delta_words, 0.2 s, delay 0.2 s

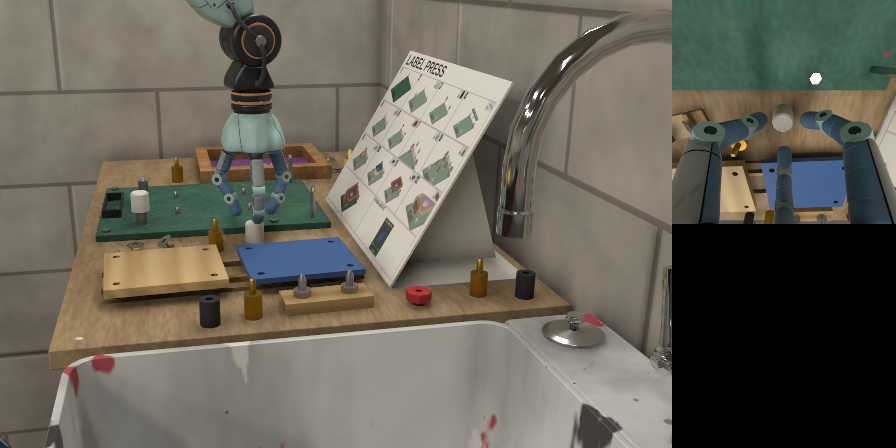R -121 340 1138, 0 100 0, 95 0 -30, 42, tips 0 -29 147, 26 14 146, -25 15 146. Base. Camera 391, 0 30 95, 100 -1 0

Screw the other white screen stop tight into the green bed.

R left 2 down 24 away 1 tipaway 1 open 1t500500500i500500500m500500500
